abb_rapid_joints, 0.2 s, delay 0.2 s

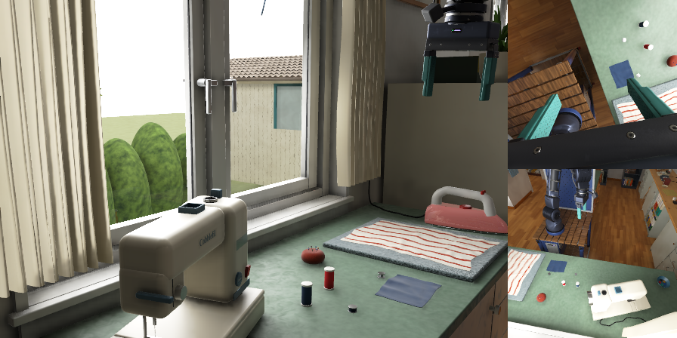R joints 23 -21 59 111 16 78 129, 427 293 500, 6 -2 -100, 99 -12 6, 95. Camera 134 1222 513, 63 -76 -17, -77 -64 0
MoveAbsJ [22.8,-20.9,59.4,111.0,15.6,78.1,128.9], vmax, fine, tool0;
g_MoveTo 95.0;

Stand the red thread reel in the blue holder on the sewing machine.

MoveAbsJ [23.1,-11.2,62.7,113.6,4.0,71.4,113.8], vmax, fine, tool0;
g_MoveTo 92.0;
